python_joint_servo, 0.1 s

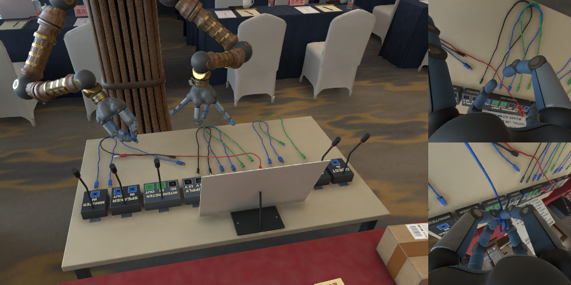R joints 54 40 -91 120 42 -71 10, 636 11 185, 39 53 -75, 54 54 65, 6, tips 0 -11 178, 14 1 174, 2 15 178, -14 -1 177. L joints 75 53 -93 123 57 -107 16, 532 322 160, 0 0 -100, -88 47 0, 24, tips 0 22 163, 144 0 160, 0 -22 163, -144 0 160. Torso joints 386. Base. Camera 1769 147 965, -79 15 -60, 18 98 0
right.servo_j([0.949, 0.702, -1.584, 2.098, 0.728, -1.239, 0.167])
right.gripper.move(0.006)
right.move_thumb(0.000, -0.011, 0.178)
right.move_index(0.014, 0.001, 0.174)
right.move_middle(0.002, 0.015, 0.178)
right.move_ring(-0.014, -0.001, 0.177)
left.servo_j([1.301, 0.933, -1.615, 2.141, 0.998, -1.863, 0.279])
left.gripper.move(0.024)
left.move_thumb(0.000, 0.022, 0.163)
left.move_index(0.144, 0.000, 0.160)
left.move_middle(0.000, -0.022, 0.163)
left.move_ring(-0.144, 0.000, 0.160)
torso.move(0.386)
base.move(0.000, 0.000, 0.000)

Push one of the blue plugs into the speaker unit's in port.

right.servo_j([0.811, 0.725, -1.499, 2.057, 0.653, -1.377, 0.337])
right.gripper.move(0.000)
right.move_thumb(0.000, 0.016, 0.158)
right.move_index(-0.014, 0.000, 0.152)
right.move_middle(0.000, -0.025, 0.146)
right.move_ring(0.023, 0.000, 0.148)
left.servo_j([1.301, 0.932, -1.616, 2.143, 0.995, -1.863, 0.283])
left.move_thumb(0.000, 0.023, 0.163)
left.move_index(0.147, 0.000, 0.157)
left.move_middle(0.000, -0.021, 0.163)
left.move_ring(-0.147, 0.000, 0.157)
